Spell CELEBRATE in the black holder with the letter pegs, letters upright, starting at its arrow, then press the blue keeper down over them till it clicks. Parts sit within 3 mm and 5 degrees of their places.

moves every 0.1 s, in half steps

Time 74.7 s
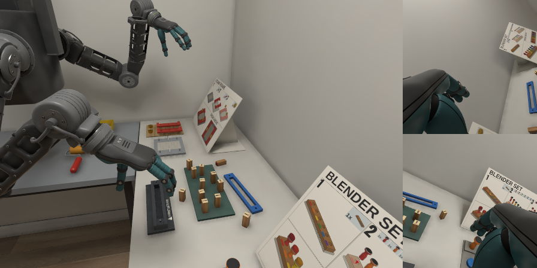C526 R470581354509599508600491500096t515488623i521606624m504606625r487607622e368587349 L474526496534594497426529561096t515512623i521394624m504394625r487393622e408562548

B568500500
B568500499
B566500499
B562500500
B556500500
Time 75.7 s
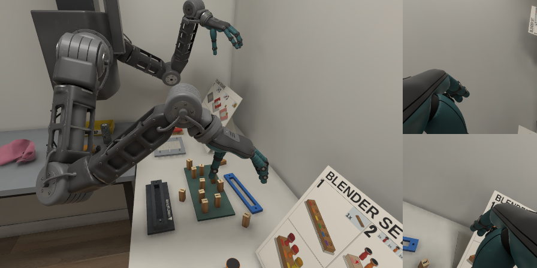C526 R523581365509599508600491500096t515488623i521606624m504606625r487607622e420587360 L527526507534594497426529561096t515512623i521394624m504394625r487393622e460562559

hold
hold
hold
hold
hold
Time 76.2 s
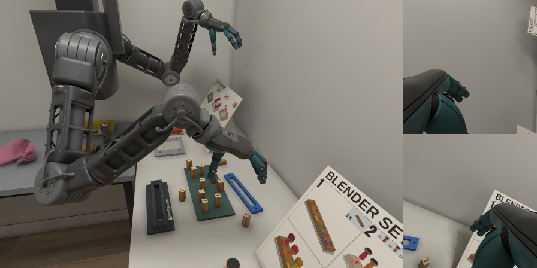C526 R522581364509599508600491500096t515488623i521606624m504606625r487607622e420587360 L526526507534594497426529561096t515512623i521394624m504394625r487393622e459562559

hold
Rm500499500
Ri498500500m500488501r500494501
Ri496500500m500457488r500467498
Ri495500500m502442464r502439474
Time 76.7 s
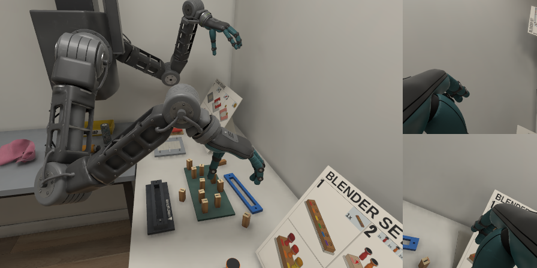C526 R522581364509599508600491500094t515488623i519606624m504588624r487595623e420587360 L526526507534594497426529561096t515512623i521394624m504394625r487393622e460562559

Rm502457455r502446453
Ri498500500m502481466r505472451
Rr502493474
Rm500498493r500498492
Rm500500496r500500495
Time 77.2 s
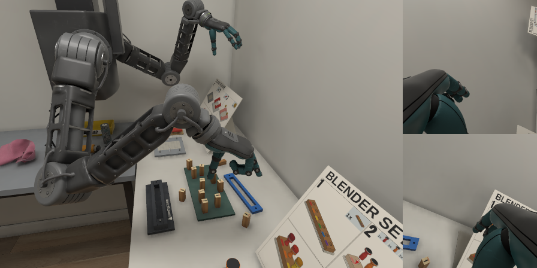C526 R522581364509599508600491499072t515488623i515605624m506543577r490540570e420587360 L526526507534594497426529561096t515512623i521394624m504394625r487393622e460562559

R502502506498498501500t500510501i500490501
R501508519498492504500t500512501i500489501
R503516537496484508500t500514501i500487501
R505526557493472514500t500512500i500487500
R507530568491460518500t500513500i500487500
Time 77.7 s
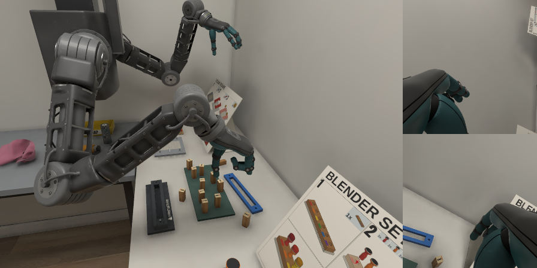C526 R522585372502600505599497511048t515504624i515589625m506543575r490540566e422586358 L526526507534594497426529561096t515512623i521394624m504394625r487393622e460562559

R507530568487452521500t500513500i500488500
R507528563482446520500t500511500i500495500
R504524560480440516500t500503500i500495500
R504522555481438511500t500502500
R500520550482436505500i500497500
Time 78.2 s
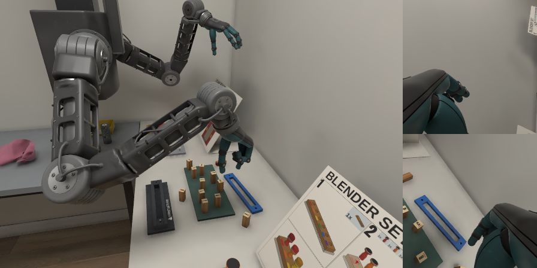C526 R523592388489598483578519560029t515516624i516576625m506543575r490540566e434577350 L526526507534594497426529561096t515512623i521394624m504394625r487393622e460562559

R499520549483434500500t501515497i501484497m500500498r500500498
R496520548487432495500t500505499i500495499m500500499r499500500
R495520547493432490500t499498500i499503500r500500501
R496520544502434484500i499508502m500500501r500500501e497504502
R495522542508436483500t500496501e490510507
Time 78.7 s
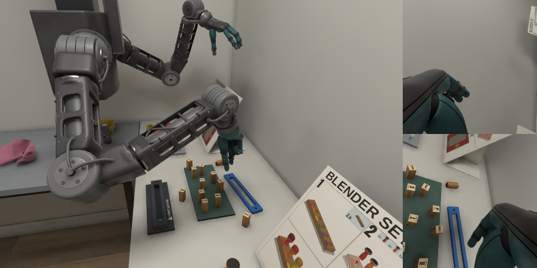C526 R523597400512596475532520592025t515519624i515575625m506543574r490540566e439573348 L526526507534594497426529561096t515512623i521394624m504394625r487393622e460562559

R495522542513436484500e488512508
R495522542519438485500
R497526546523442487500
R498538547524446489500
R500552543523452491500
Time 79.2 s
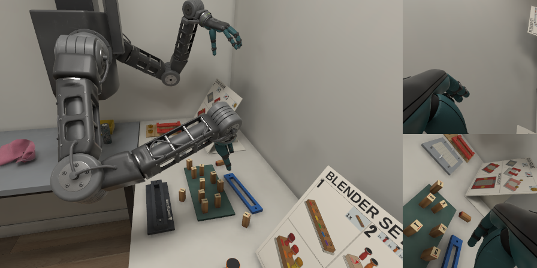C526 R523605413530595503482502598026t515519624i515575626m506543574r490540566e437577351 L526526507534594497426529561096t515512623i521394624m504394625r487393622e459562559

R501556533521462495500
R500548517515476497500
R499532506508486497500
R500516500
hold
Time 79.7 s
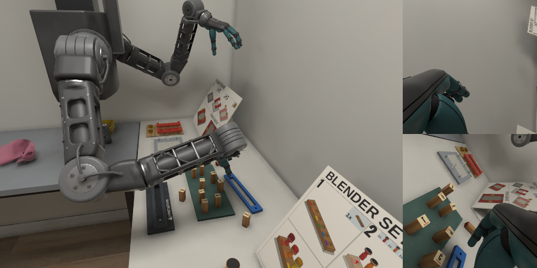C526 R523614417530594517466494594026t515519624i515575626m506543574r490540566e438580355 L526526507534594497426529561096t515512623i521394624m504394625r487393622e459562559

hold
hold
R492512496t500506500i500494500
R487524495
R482536495t500506500i500494500
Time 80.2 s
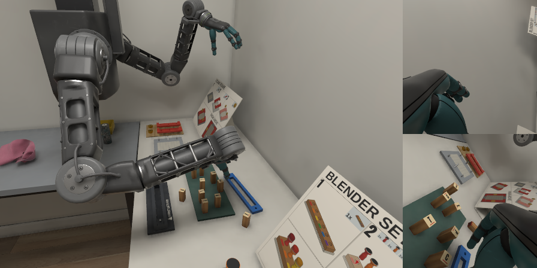C526 R521617416530594517466494594018t515524624i515570626m506543574r490540566e436581354 L526526507534594497426529561096t515512623i521394624m504394625r487393622e460562559

R485540496t500504500i500493500
R488540496t500504500i500494500
R493534497t500504500i500493500
R496526498t499504500i500493500
R497518499t500504500i501493500
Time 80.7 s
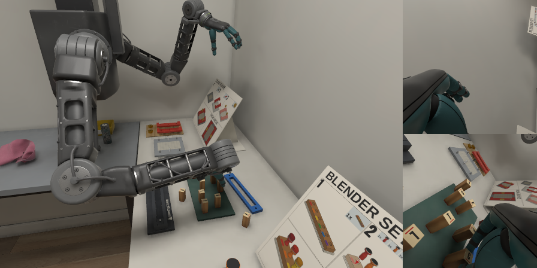C526 R519626415530594517466494594008t515529625i515561626m506543574r490540566e433582355 L526526507534594497426529561096t515512623i521394624m504394625r487393622e460562559

R500510500t500504500i501493500
Rt501502499i501496498
Rt501508498i501492497m500500498r500500498
R500500500t502513496i502488495m500500497r500500497
Rt501514496i502487496m500500497r500500497
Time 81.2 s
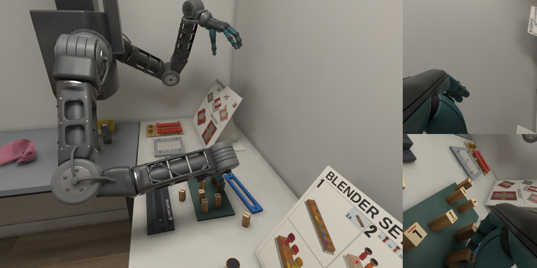C526 R519627415530594517466494594006t515530624i516558626m506543573r490540564e433582355 L526526507534594497426529561096t515512623i521394624m504394625r487393622e459562559

Rt501514496m500500497r500500497
R500498500m500500497r500500497
R500482500i502486495m500500497r500500497
R499462498500498500500m500500497r500500497
R490436492494488499500
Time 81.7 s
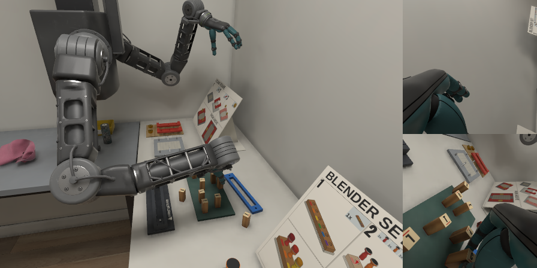C526 R518622415530594517465494593006t515530624i517558626m506544568r490540559e433582354 L526526507534594497426529561096t515512623i521394624m504394625r487393622e459562559

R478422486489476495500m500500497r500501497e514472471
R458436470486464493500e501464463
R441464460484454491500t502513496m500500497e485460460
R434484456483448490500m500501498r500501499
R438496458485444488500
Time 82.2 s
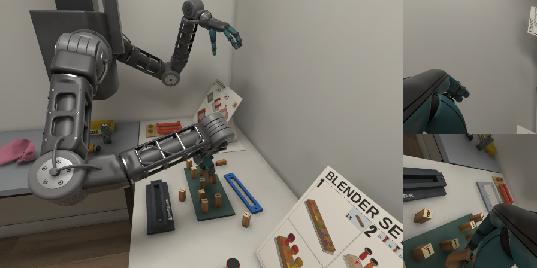C526 R506610406532593515433511574006t515530624i517558626m506544564r490542556e431572345 L526526507534594497426529561096t515512623i521394624m504394625r487393622e460562559

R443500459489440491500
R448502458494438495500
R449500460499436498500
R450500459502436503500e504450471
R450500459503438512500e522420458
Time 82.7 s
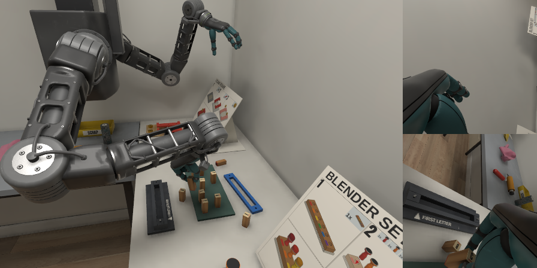C526 R492610396522593529405514526006t515530624i517558626m506545564r490542556e428561337 L526526507534594497426529561096t515512623i521394624m504394625r487393622e460562559

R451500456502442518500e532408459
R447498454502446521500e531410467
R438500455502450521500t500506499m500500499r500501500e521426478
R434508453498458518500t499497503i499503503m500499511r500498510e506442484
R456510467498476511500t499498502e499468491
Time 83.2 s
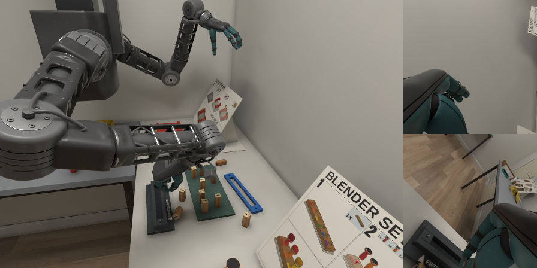C526 R475611384492594533402498483000t515537624i517551625m506543569r490541561e434541329 L526526507534594497426529561096t515512623i521394624m504394625r487393622e460562559

Rt499501501i499500501
Rt500505500
R500500500500500500500
Rt500501500i500501500
R502502499499506498500t500487500i498516500
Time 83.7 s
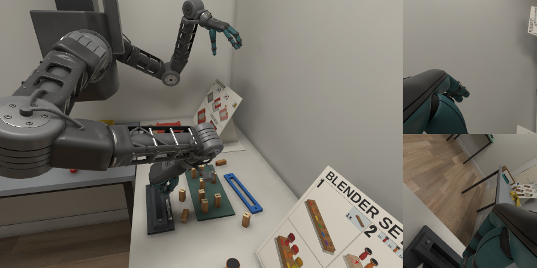C526 R475612383491594533402497482000t515538625i517552626m506544574r490540566e433540329 L526526507534594497426529561096t515512623i521394624m504394625r487393622e460562559

R508504497497516495500t500479500i498523501
R511506495490534490500i499522500
R513508494485552486500i500512499
R511508495480564485500
R512508497478568486500
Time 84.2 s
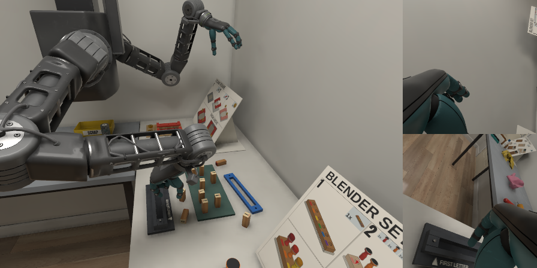C526 R478613382510597523402507516026t515518625i515575626m506544575r490540566e422548331 L526526507534594497426529561096t515512623i521394624m504394625r487393622e460562559

R512506499476570490500
R513506501476572492500
R513506501476574497500e472514509
R511506502477576501500
R513506501477576506500
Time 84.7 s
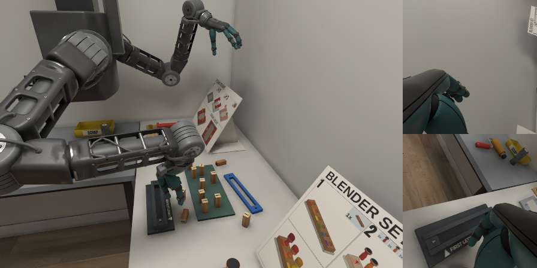C526 R482615381520597490432521570027t515518625i515575625m506544575r490540566e412553333 L526526507534594497426529561096t515512623i521394624m504394625r487393622e460563559

R514506503480576509500 L500500500
R516506502485576513500
R516506499488576515500
R517506496492578517500
R517506496496578519500
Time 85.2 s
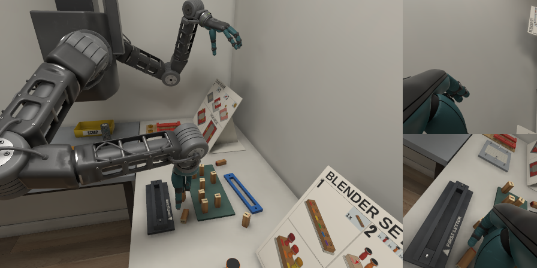C526 R485617380490595472495528596027t515518625i515575625m506544575r490540566e413558335 L526526507534594497426529561096t515512623i521394624m504394625r487393622e460563559

R515508494501578519500
R513510491507578517500
R512510489510578515500
R509510489515576514500
R508510487518576509500
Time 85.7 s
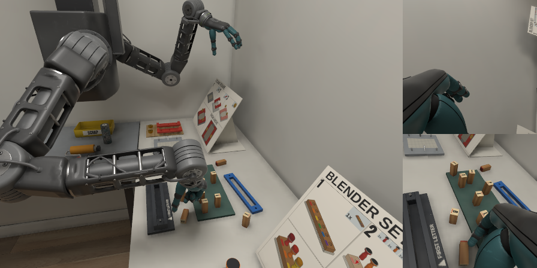C526 R488619379463593498555524580027t515518625i515575625m506544575r490540566e408565341 L526526507534594497426529561096t515512623i521394624m504394625r487393622e460563559

R505510487521574505500
R503514486521574503500
R501514487523574499500
R499516488524572493500e423530569
R496518491522572490500
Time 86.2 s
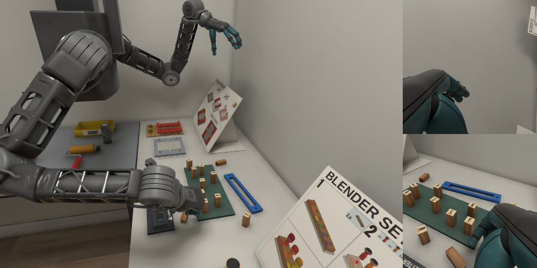C526 R489622377473589536592512538027t515518625i515575625m506544575r490540566e391574355 L526526507534594497426529561096t515512623i521394624m504394625r487393622e460563559

R494524492520568487500
R494528495519566485500
R493524497514552485500
R494518499508536490500e463504556
R499510498503520493500e479496522
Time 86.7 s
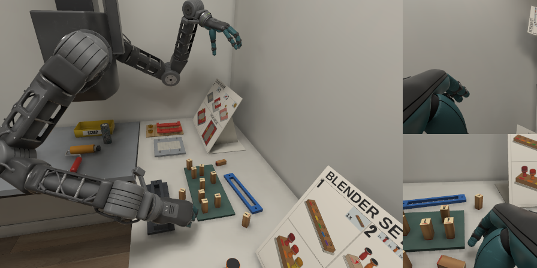C526 R489627376509583555599498487027t515518625i515575625m506544575r490540566e375579376 L526526507534594497426529561096t515512623i521394624m504394625r487393622e460563559

R501504497
hold
hold
R501508509t500504500i500498500e499496498
R501516516501500497500t500507500i500495500e495492496
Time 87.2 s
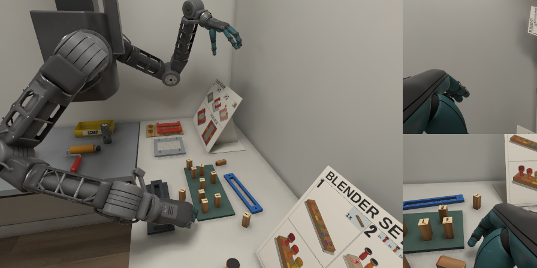C526 R489628377510583555599498486026t515519625i515575625m506544575r490540566e374579376 L526526507534594497426529561096t515512623i521394624m504394625r487393622e460563559

R502522521499502496500e494490492
R502526518t500506500i500495500e496496498
R502524513499502498500t500505500i500495500
R501520509t500505500i500495500
R501516504t500505500i500495500e501500497
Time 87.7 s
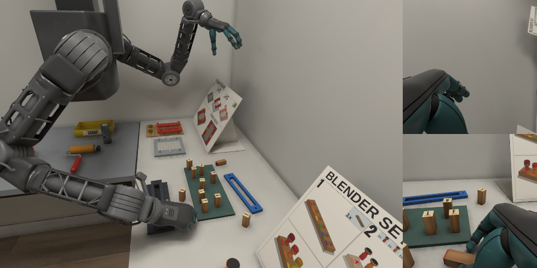C526 R490635381513583554599495484012t515529625i516567626m506544574r490540566e373578377 L526526507534594497426529561096t515512623i521394624m504394625r487393622e460562559

R500512500t500505500i500495500e500494486
Rt500505500i500495500e499494488
Rt499505500i500494500
Rt499501500i500498500
Rt499506498i500494498m500500499r500500499
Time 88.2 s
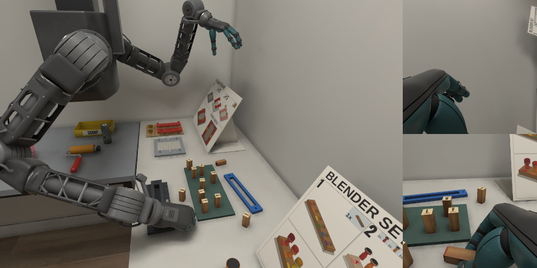C526 R490635381513583554599495484006t516532625i515562626m506544574r490540566e373577375 L526526507534594497426529561096t515512623i521394624m504394625r487393622e460563559

Rt500511496i502490496m500500497r500500497
Rt500514495i502487495
R500500500i502488496m500500497r500500497
R500484500m500500497r500500497
R501462502499498498500t500511497i502490497m500500497
